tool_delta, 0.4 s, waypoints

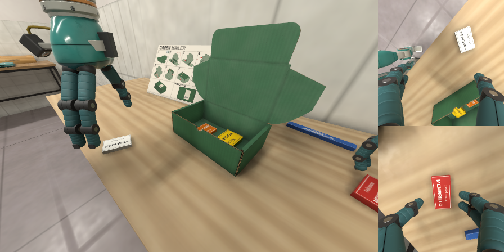R 395 212 144, -2 100 0, -45 -1 89, 69, tips 0 -44 145, 12 43 146, -12 42 146. L -154 118 220, 0 100 -1, 1 1 100, 126, tips 0 75 145, 12 -74 147, -12 -74 147. Base. Head 0 33. Camera 271, 0 55 84, 100 0 0

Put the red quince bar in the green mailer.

R499504544501499498501t500500500i500500500m500501500 L500500500500500500499t500500500i500500500m500500500 B500500500
